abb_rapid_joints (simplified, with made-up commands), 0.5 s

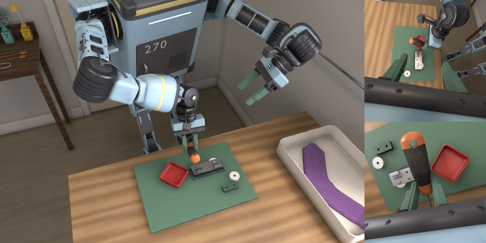R joints 113 21 -123 114 63 -67 -60, 436 -98 128, 32 -8 -95, -30 -95 -2, 26. L joints 87 25 -49 82 -74 94 -57, 501 62 365, -24 -67 -70, -92 38 -5, 70. Torso joints 481. Base. Camera 993 -451 942, -61 35 -72, 51 86 -1
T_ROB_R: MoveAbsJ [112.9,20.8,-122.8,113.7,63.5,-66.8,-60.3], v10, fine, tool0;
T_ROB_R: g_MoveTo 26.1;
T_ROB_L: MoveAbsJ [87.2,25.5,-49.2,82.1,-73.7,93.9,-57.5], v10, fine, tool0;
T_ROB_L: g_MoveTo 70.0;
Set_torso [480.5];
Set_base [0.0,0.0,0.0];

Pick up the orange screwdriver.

T_ROB_R: MoveAbsJ [116.9,24.9,-127.8,123.8,40.1,-54.0,-75.5], v100, fine, tool0;
T_ROB_R: g_MoveTo 0.2;
T_ROB_L: MoveAbsJ [87.7,22.0,-55.4,77.8,-78.3,98.5,-63.7], v150, fine, tool0;
Set_torso [481.4];
Set_base [0.0,0.2,0.0];
